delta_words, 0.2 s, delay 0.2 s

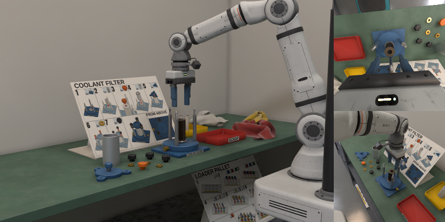R 49 217 1553, 0 100 0, -73 -1 -68, 55. Camera 401, 0 16 99, 100 1 0

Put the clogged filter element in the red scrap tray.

R down 37
